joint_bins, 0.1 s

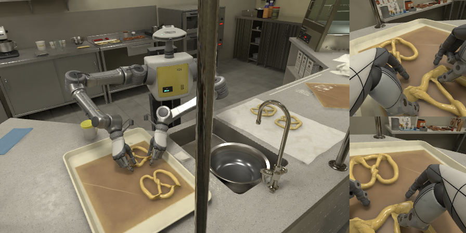R joints 67 89 -81 100 -111 29 -102, 651 -391 924, 23 42 -88, 91 -42 3, 22, tips 14 24 134, 17 78 136, 7 47 80, -11 43 71. L joints 92 9 -94 85 40 -54 126, 632 -303 923, 1 -47 -88, -100 5 -4, 34, tips 13 -15 134, 16 -84 135, 7 -47 80, -11 -43 71. Torso joints 670. Base. Camera 1533 -462 1670, -83 27 -49, 33 95 -3

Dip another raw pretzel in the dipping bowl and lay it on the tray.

130 130 128 128 133 129 123 56 128 128 128 128 128 128 128 128 128 128 128 128 131 130 129 131 131 127 128 82 128 127 128 128 128 128 128 128 128 128 128 128 129 128 128 128
